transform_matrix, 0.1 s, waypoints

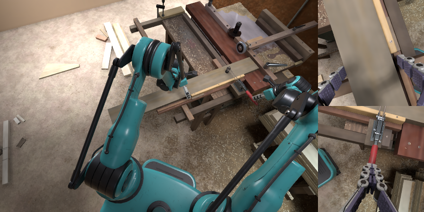R 679 -301 926, 25 24 -94, 71 -71 1, 0. L 632 86 855, 16 -28 -95, -79 -62 5, 116. Camera 36 23 1766, 42 17 -89, 37 -93 0
right matrix: 0.663 0.707 0.246 0.679 0.666 -0.707 0.239 -0.301 0.343 0.005 -0.939 0.926; gripper: 0.000
left matrix: 0.596 -0.787 0.162 0.632 -0.736 -0.615 -0.282 0.086 0.321 0.049 -0.946 0.855; gripper: 0.116

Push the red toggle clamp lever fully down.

right matrix: 0.668 0.703 0.244 0.680 0.662 -0.711 0.236 -0.300 0.339 0.004 -0.941 0.936
left matrix: 0.585 -0.795 0.160 0.633 -0.744 -0.605 -0.283 0.090 0.322 0.047 -0.946 0.863
